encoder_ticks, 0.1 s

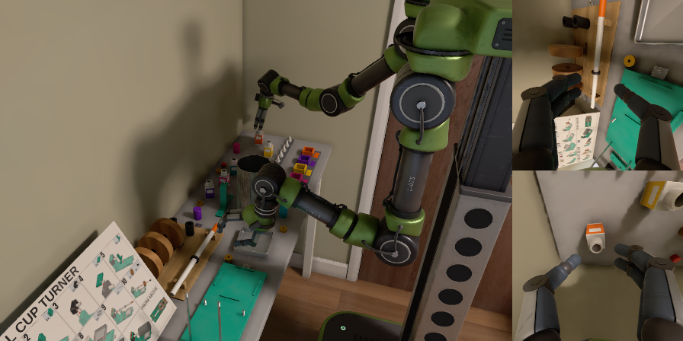R joints 30 38 53 -26 -60 -117, 661 -579 900, 20 6 -98, -15 99 3, 48, tips 0 -33 145, 12 32 147, -12 32 147. L joints -3 -8 119 0 -106 3, 506 201 929, 71 0 -71, -71 0 -71, 47, tips 0 33 145, 12 -31 147, -12 -31 147. Torso joints 684. Base. Camera 157 1104 1751, 25 -81 -53, -95 -30 2
2389,2479,2655,1748,1363,717,48,0,-33,145,12,32,147,-12,32,147,2010,1953,3407,2045,843,2085,47,0,33,145,12,-31,147,-12,-31,147,684,0,0,2048

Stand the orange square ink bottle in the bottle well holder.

2387,2484,2594,1726,1411,752,48,0,-34,146,12,32,146,-12,32,146,2010,1953,3407,2045,843,2086,47,0,33,145,12,-32,146,-12,-32,146,684,0,0,2048
